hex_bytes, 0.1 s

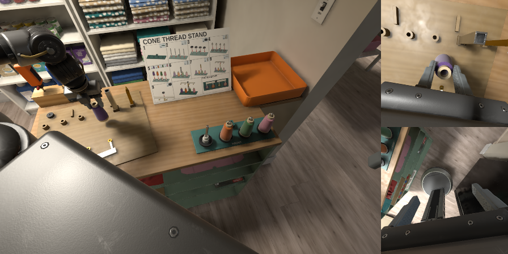R 346 255 90, 0 100 0, 87 0 -49, 110. L -390 536 498, -5 98 20, 97 0 24, 36. Base. Head 29 54. Camera 1525, 0 81 58, 100 0 0

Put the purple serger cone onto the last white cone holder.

8008008008008008000008049377F6800800800FFF800800800800800
